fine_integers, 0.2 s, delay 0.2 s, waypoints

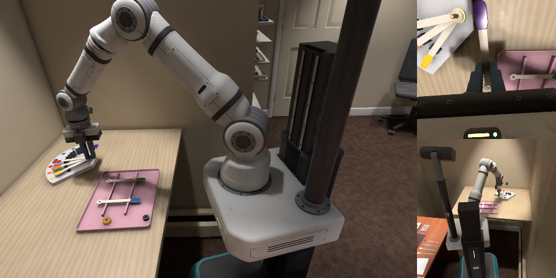R 549 -294 92, -1 1 -100, -99 11 1, 11. Base. Camera 302 566 615, -20 -84 -51, -97 24 -2
54922,-29414,9169,-20931,23421,156,1097,0,0,0

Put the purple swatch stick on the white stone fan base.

57795,-33052,9150,-26289,17232,157,0,2,0,6
